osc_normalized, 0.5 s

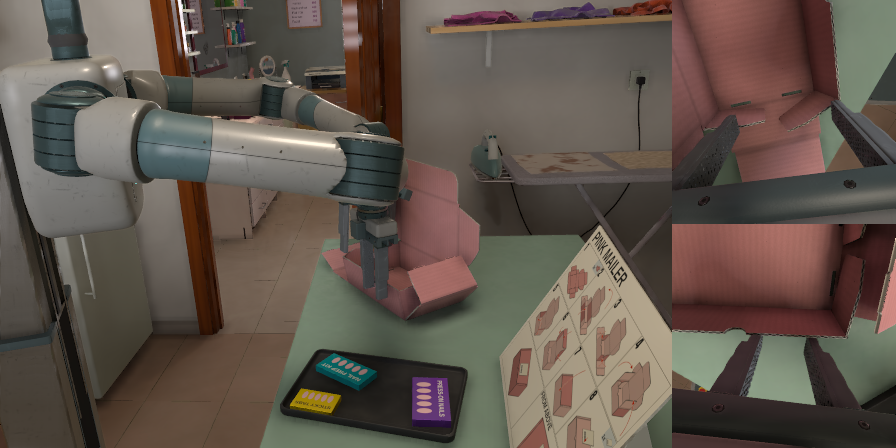R 577 -78 60, 0 0 -100, 15 -99 0, 50. L 619 109 87, -9 -2 -100, -98 -20 9, 111. Base. Camera 228 -1166 610, 23 92 -33, 96 -26 -6

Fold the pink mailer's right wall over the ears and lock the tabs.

[0.014, 0.000, -0.038, 0.002, 0.001, -0.010, 0.22, 0.004, -0.011, -0.028, 0.030, -0.163, 0.030, -0.74, 0.000, 0.000, 0.000]
